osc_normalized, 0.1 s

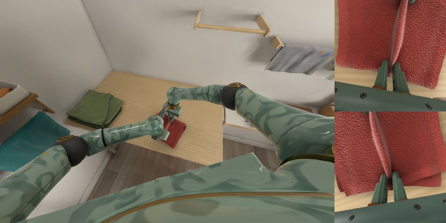R 482 -137 819, -13 13 -98, 67 75 1, 12. L 381 -48 820, 15 -13 -98, -67 -74 -1, 11. Base. Head -14 54. Camera 107 -18 1458, 56 -14 -81, -25 -97 0

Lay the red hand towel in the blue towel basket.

[0.000, 0.002, 0.004, 0.003, -0.006, 0.001, 0.84, 0.000, 0.000, 0.000, 0.000, 0.000, 0.000, 0.84, 0.000, 0.000, 0.000, 0.000, 0.000]
